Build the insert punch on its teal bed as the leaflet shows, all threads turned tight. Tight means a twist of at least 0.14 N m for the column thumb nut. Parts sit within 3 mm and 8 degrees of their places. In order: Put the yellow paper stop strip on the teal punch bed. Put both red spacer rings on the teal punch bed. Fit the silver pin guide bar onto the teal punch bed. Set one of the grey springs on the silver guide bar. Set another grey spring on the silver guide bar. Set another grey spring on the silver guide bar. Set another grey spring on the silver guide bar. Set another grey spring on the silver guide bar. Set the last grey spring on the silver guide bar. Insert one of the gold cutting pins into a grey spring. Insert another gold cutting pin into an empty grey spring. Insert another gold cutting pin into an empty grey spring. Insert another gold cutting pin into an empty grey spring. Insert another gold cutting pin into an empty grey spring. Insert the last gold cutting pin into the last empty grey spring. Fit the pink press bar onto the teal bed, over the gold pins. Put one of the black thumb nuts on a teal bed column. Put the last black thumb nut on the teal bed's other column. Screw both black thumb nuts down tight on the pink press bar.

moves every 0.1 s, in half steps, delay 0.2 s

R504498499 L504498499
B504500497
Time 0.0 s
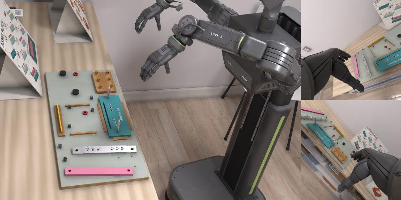C538 R532737668500600500409500458081t513490603i518589604m503590605r489590602l476588586e587719740 L534716558500600500591500542080t513510603i518411604m503410605r489410602l476412586e618667525

B514498491
R499500498 B527497482
B539495475
B548494469
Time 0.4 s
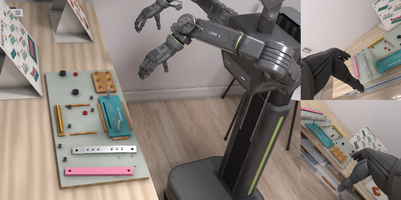C538 R530736669500600500408500460081t513490603i518589604m503590605r489590602l476588586e586719740 L530715560500600500592500540080t513510603i518411604m503410605r489410602l476412586e615667524

B552493467
B551493467
B545494470
B536495475
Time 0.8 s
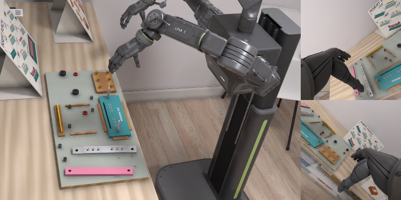C538 R513737674500600500405500468081t513490603i518589604m503590605r489590602l476588586e578719739 L503716564501600500595499532080t513510603i518411604m503410605r489410602l476412586e588667522

B525497483
B512499493
L508498497
hold
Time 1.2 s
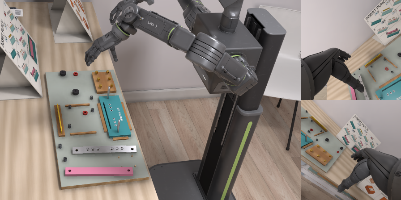C538 R503737679500600500403500474081t513490603i518589604m503590605r489590602l476588586e572719740 L486716571500600500597500526080t513510603i518411604m503410605r489410602l476412586e565667522

hold
hold
hold
hold
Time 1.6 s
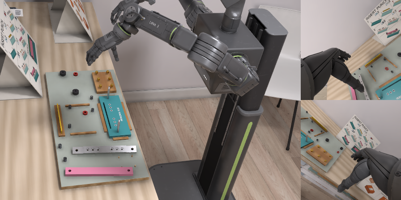C538 R504736679500600500403500474081t513490603i518589604m503590605r489590602l476588586e571719740 L488715570500600500597500526080t513510603i518411604m503410605r489410602l476412586e564667522

hold
hold
hold
R500500500
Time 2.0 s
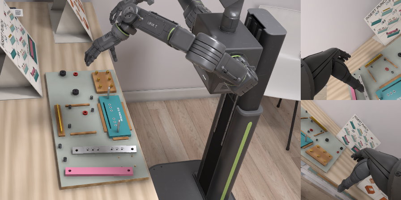C538 R504737679500600500403500474081t513490603i518589604m503590605r489590602l476588586e571719740 L487716570500600500597500526080t513510603i518411604m503410605r489410602l476412586e564667522

R497502499497500499500
R497504499496500499500
R496506499493500498500e497512497
R494508500493498498500e495522497
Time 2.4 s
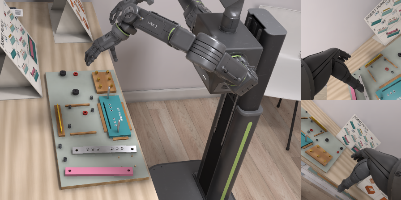C538 R503737679501600499403500474081t513490603i518589604m503590605r489590602l476588586e571719740 L487716570500600500597500526080t513510603i518411604m503410605r489410602l476412586e564667522

R489510499491498497500e496526499
R487514498489498497500e495530497
R484516495484496497500e492532494
R482518489482494498500e489538493
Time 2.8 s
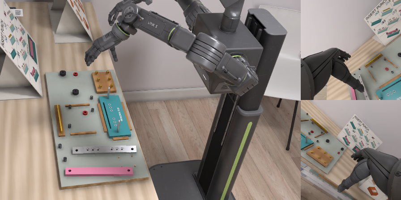C538 R502739679502600495404501473081t513490603i518589604m503590605r489590602l476588586e571722740 L487716570500600500597500526080t513510603i518411604m503410605r489410602l476412586e564667522

R478520484482492498500e485540492
R474524479480490498500e479544488
R471526470480488496500e470544485
R468526460478484497500e462546481
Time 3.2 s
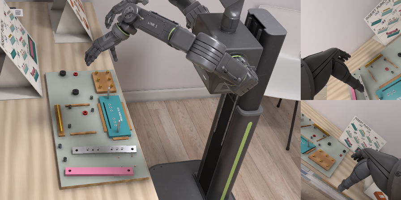C538 R498742677504599486404500470081t513490603i518589604m503590605r489590602l476588586e569727739 L487716570500600500597500526080t513510603i518411604m503410605r489410602l476412586e564667522

R466526450480482498500e454544477
R465524440481480500500e449542475
R466522429483476499500e439536470
R464520419484474501500e434530467
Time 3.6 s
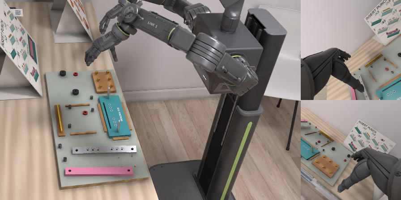C538 R493746671508597475407498463081t513490603i518589604m503590605r489590602l476588586e564734736 L487716570500600500597500526080t513510603i518411604m503410605r489410602l476412586e564667522

R464516413488470502500e427522463
R465512408491470505500e423512460
R469508407496468506500e421502459
R471506406498468507500e420490457
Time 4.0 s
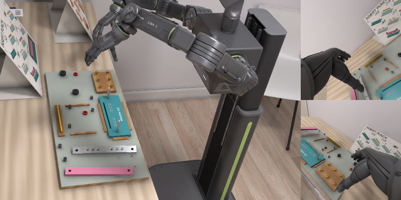C538 R487749658512594469414495450081t513490603i518589604m503590605r489590602l476588586e554739731 L487716570500600500597500526080t513510603i518411604m503410605r489410602l476412586e564667522

R472504410503470509500e423478458
R474500416508472510500e425468460
R475500426510472511500e430458460
R476498436515474512500e437454464
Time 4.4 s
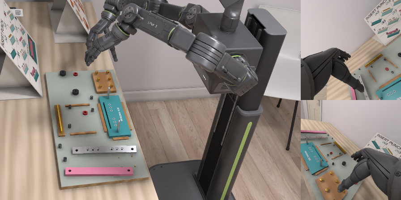C538 R482751644514595471424492436081t513490603i518589604m503590605r489590602l476588586e542738725 L487716570500600500597500526080t513510603i518411604m503410605r489410602l476412586e564667522

R476498447517478513500e445446468
R475496458520482515500e453444472
R475496468520484515500e460440475
R476496479520486515500e468440479
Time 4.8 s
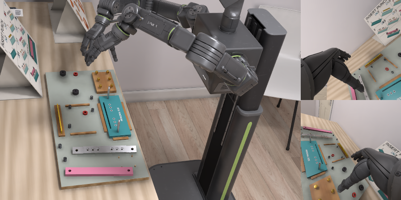C538 R478751634512597481434493425081t513490603i518589604m503590605r489590602l476588586e532732719 L487716570500600500597500526080t513510603i518411604m503410605r489410602l476412586e564667522

R477494487519490513500e472444480
R479494494516492511500e480448485
R481492500514494510500e485456488
R484492501514496510500e488464489
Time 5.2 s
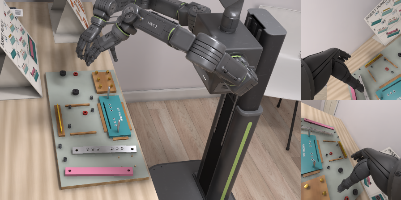C538 R474751631506599492440497420081t513490603i518589604m503590605r489590602l476588586e526722715 L487716570500600500597500526080t513510603i518411604m503410605r489410602l476412586e564667522

R487494504511498507500e490474491
R491496503508498506500e492484494
Re496492495
hold
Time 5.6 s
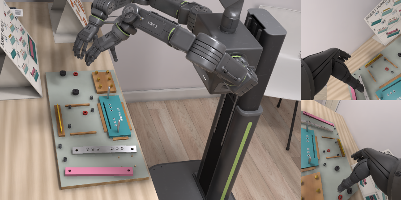C538 R471750632501600499442500419081t513490603i518589604m503590605r489590602l476588586e524716713 L487716570500600500597500526080t513510603i518411604m503410605r489410602l476412586e564667522

hold
hold
hold
R504498499
R506498498
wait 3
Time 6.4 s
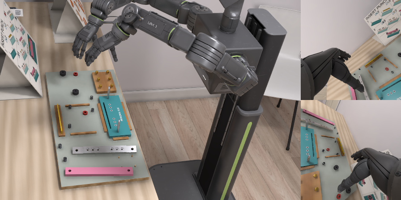C538 R470750632500600500442500418081t513490603i518589604m503590605r489590602l476588586e524715713 L487716570500600500597500526080t513510603i518411604m503410605r489410602l476412586e564667522

hold
Lr500501500
Li501500500m501500500r500517501l501507503
Li502500500r501544490l503531505
Lm502500500r502554465l506551489
Lr502539456l505547465
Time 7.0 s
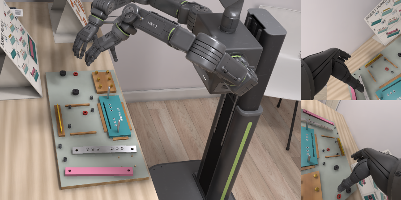C538 R470750632500600500442500418081t513490603i518589604m503590605r489590602l476588586e524715713 L487716570500600500597500526080t513510603i518411604m503410605r489414603l477413586e564667522

Ll504525460
Ll501505474
Ll500499491
Rt500502501i500498501m500497500r500497500l500498501 L500504500t500498501i500505501m500503500r500499496l500500497
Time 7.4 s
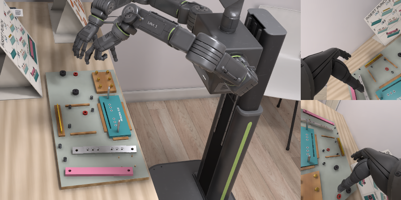C538 R470750632500600500442500418081t513490603i518589604m503590605r489590602l476588586e524715713 L487716570500600500597500526080t513510603i520411604m505410605r492467562l483468560e564667522

Rt500508501i500492501m500492500r500492500l500494503 L488526502t500492501i500511501m500508500
Rt500511501i500488501m500488500r500488500l500492504 L473554503t500489501i500514501m500512500l500500499
R502498499t500512500i500488500m500488500r500488500 L455584505t500488501i500512500m500512500
Rt500512500i500489500m500488500r500488500l501494503 L442608505t500488500i500511500m500512500e442550524
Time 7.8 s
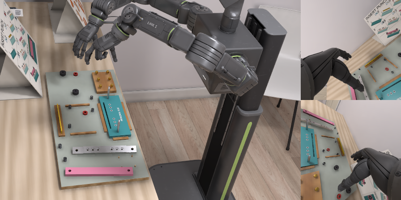C538 R470750632500600500442500418081t513492604i518586605m503587605r490587602l476586587e524715713 L486717570500600500597500526080t513508604i520416605m505413605r492467556l482467550e564668523

Rt500512500i500489500m500488500r500488500l501491502 L435620507t500488500i500511500m500512500e436558530
Rt500514500i500488500m500488500r500488500l500487502 L433628508t500488500i500512500m500512500e435564532
Rt500504500i500496500m500495500r500495500l500491501 L434630510t500488500i500512500m500512500e434572537
Rt501512498i500495499m500498499r500495500l500493500 L434630510t500489500m500512500e436580541
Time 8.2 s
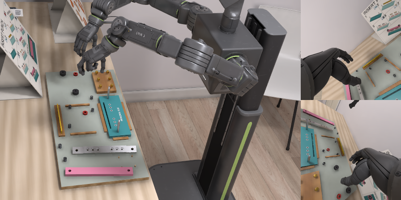C538 R470750632500600500442500418052t513507604i518571606m503572605r490571602l477577591e524715713 L478732571501600500597499526051t513493605i520431606m505429605r492466556l482467550e556674525

Rt500499500i500498500m500498500r500498500l500499500 L432630510t500490500i500506500m500505500
Rt500503500i500496500m500495500r500496500l500496500 L432630510501502504500t500497500i500504500m500505500e441610537
Rt499500501l500497500 L431630508t500496500m500503500e446630533
Rt501513498i500493499m500498499 L433630508t500496499i500503499m500504499e452636539
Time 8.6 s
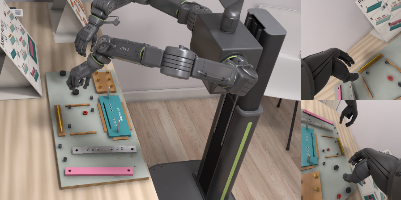C538 R470750632500600500442500418034t513518604i518563605m503565605r490564602l477566592e524715713 L467752573501600500597499526025t513480605i520443606m505442605r492466556l482467550e546686531

Rt503530490i500485496m500494498 L434626505t501484495i499508497m500508497r500500498l500499498e461624553
Rt500504499i500497500m500498500 L441618505t500497499i500501499m500501499r500500499l500499500
Rt499490502i500505501m500500501 L457594504t500502501i501498501m500499501r500500501l500500501
Rt498482505 L475566502i501495502r500500501l500500501
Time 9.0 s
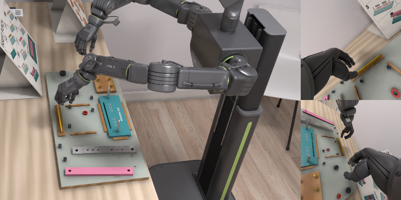C538 R470750632500600500442500418018t514528603i518556604m503560604r490561602l477563592e524715713 L455772574501600500597499525014t513474604i519448605m505447604r492466555l482467550e538705537

L490536501
hold
hold
hold
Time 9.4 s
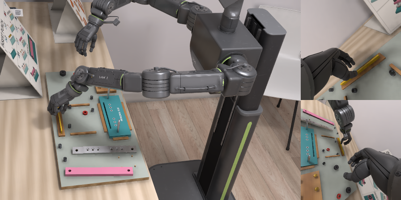C538 R470750632500600500442500418029t512519604i518560605m503560605r490561602l477563592e524715713 L450785575500600500597500525017t513475605i520446605m505446605r492466556l482467550e535716544

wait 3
L503496497
L505496496
hold
hold
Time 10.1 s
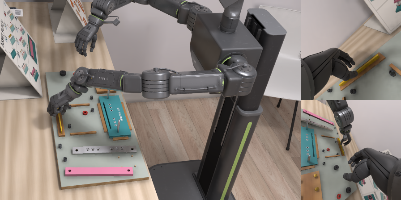C538 R470750632500600500442500418030t512518605i518561605m503560605r490561602l477563592e524715713 L449786575500600500597500525017t513476605i520446606m505446605r492466556l482467550e535717544

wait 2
Rt500497500i500504501m500502500r500499500
Rt500488501i501514502m500509501r500489494l501494499
Rt500478501i502521501m501519502r501475479l503481492
Rt500475499i502521499m502525500r502473462l506470474
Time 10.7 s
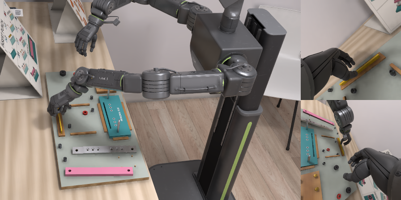C538 R470750632500600500442500418031t512518605i518561605m503561605r490561602l477563592e524715713 L450786575500600500597500525017t513476605i520446606m505446605r492466556l482467550e535716544

Rt500482497i501516497m502521499r501484464l504476462
Rr501496474l503488469
Rl500499482
hold
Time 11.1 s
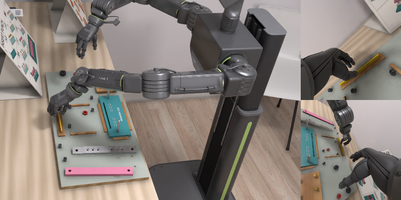C538 R470750632500600500442500418079t512494604i520585606m505585606r491533568l482533569e524715713 L450786574500600500597500525017t513476605i520446606m505446605r492466556l482467550e535716544

Rt500503501i500499500m500499500r500500498l500501497
Rt500512502i500493501m500494500 L504508499
Rt500517502i500488501m500488500 L506522500
Rt501514501i500486501m500489500 L506530500
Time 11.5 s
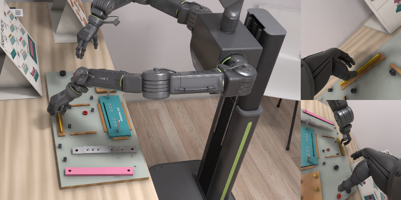C538 R470750632500600500442500418081t512490603i520589604m505589605r492534556l482533551e524715713 L450786575500600500597500525017t513476605i520446606m505446605r492466556l482467550e535716544

Rt500510500i500488500m500489500 L504532501
Rt500509500i500489500m500488500 L504522499
Rt500511500i500490500m500488500
Rt500506500i501490500m500488500
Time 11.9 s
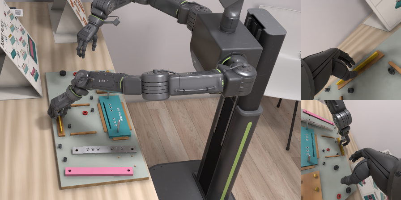C538 R470750632500600500442500418056t513507605i519574606m505577606r492533556l482533550e524715713 L450790575500600500597500525017t513476605i520446606m505446605r492466556l482467550e535719545

Ri500495500m500495500 L504500499
Rm500497500
Rt501514497i499494499m500494498r500500499l500500499
Rt500503500i500498500m500497500r500501500l501500500 Lt500498500i500502500m500501500
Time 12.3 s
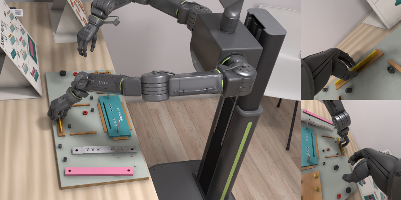C538 R470750632500600500442500418035t512515605i520562606m505563606r492533556l482533550e524715713 L450791575500600500597500525017t513476605i520446606m505446605r492466556l482467550e535720545

Rt501511498i500494499m500494499r500500499l500500499 Lt500494500i500506500m500505500
Rt500495501i501502500m500501501r500500501l500500501
Lt500494500i500506500m500505500
Lt500495500i500506500m500505500
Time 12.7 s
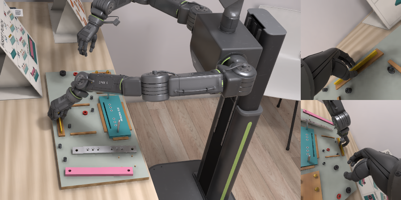C538 R470750632500600500442500418025t513522604i519559605m505559605r492534555l482533550e524715713 L450791575500600500597500525014t513474605i520447606m505447605r492466556l482467550e535720545

Lt500495500i500506500m500505500
Lt500495500i500506500m500505500
Rr500500499 L504486499t500497499i499503499m500501499
L504468499t500492497i498504498m500502498r500500499
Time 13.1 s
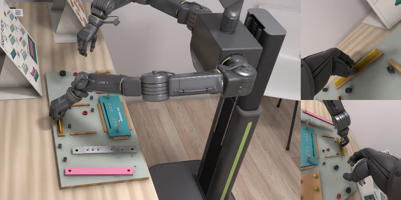C538 R470750632500600500442500418030t513518605i520561605m505560605r492534556l482533551e524715713 L450791575500600500597500525003t513468605i520453606m505452606r492466556l482467550e535720545

Re495500497 L520440502t501487495i498505498m499504498r500500497l500500498e504454482
L540414508t502485494i499505498m499504498l501500498
L575410517i499505497
L607424523i499504498m500505497r500500498l501499498
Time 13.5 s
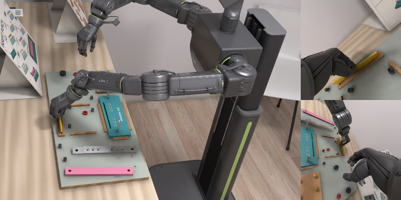C538 R470750632500600500442500418030t513518605i520561605m505560605r492534555l482533551e524715713 L450788575499600500597500525000t512468605i520456606m505455605r492466555l482467549e535717544

L632450528i499503498r500500498l500500498e529430442
L644474532e528444451
L650496532i499503498r500500498l500500498e523460463
L649512534e518478471
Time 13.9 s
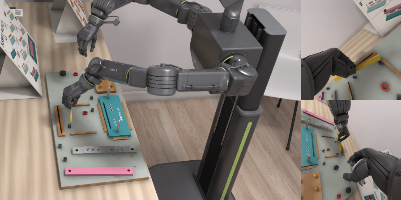C538 R470750632500600500442500418030t513518605i520561605m505560605r492534555l482533551e524715713 L464775578499600500597501525000t512468605i520457606m505455605r492466552l482466547e539704534

L634536529e508498485
L611558524i500503498r500499498l500499498e498524494
L579566516e491536505
L546558510
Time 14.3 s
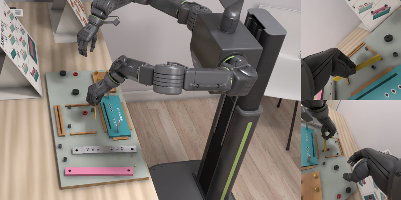C538 R470750632500600500442500418030t513518605i520561605m505560605r492534555l482533551e524715713 L486776584498600500597501525000t512468605i519457606m505455605r492466550l482466545e542699529

L522538503
L509520501i499503498r500499499
hold
hold
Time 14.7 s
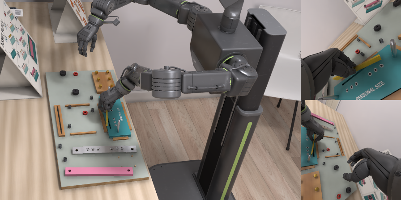C538 R470750632500600500442500418030t513518605i520561605m505560605r492534555l482533551e524715713 L495786586499600500597501525000t512468605i520457606m505454605r492466548l482465543e541704529

hold
hold
hold
Lt504486495i499503498r499499499
hold
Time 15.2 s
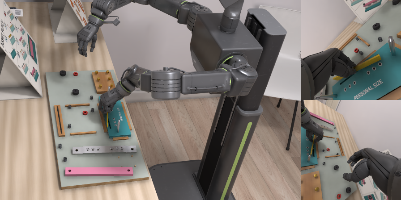C538 R470750632500600500442500418030t513518605i520561605m505560605r492534555l482533551e524715713 L496787586500600500597500525000t512468605i520457606m505454605r492465547l482465543e541705529

hold
L504498499500498500500
L502498499501492497500
L502496499503482497500
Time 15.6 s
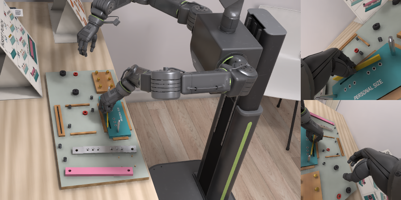C538 R470750632500600500442500418030t513518605i520561605m505560605r492534555l482533551e524715713 L496787586500600500597500525000t512468605i520457606m505454605r491464547l482465543e541705529

L502496499503476497500
L503494501503472497500
L504496501503478497500
L504496501504484499500
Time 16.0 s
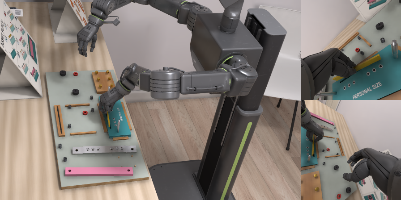C538 R470750632500600500442500418030t513518605i520561605m505560605r492534555l482533551e524715713 L496786586501600502594498533000t512468605i520457606m505455605r491464547l482465543e540705530

L504498499502490499500
hold
hold
L502498499500500500500
